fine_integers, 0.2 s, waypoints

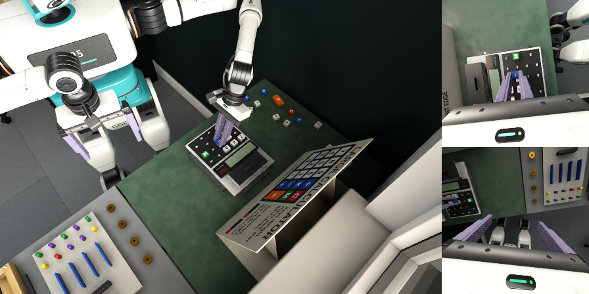R 373 8 254, 0 0 -100, 0 -100 0, 128. L 367 315 70, 11 -32 -94, -95 -30 0, 18. Base. Camera 874 121 905, -49 19 -85, 41 91 -3
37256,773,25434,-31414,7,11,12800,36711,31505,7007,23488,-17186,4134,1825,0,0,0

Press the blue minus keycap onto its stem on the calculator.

37260,773,25432,-31412,7,3,12800,34800,29220,6956,23446,-17166,4136,14,-1,4,1
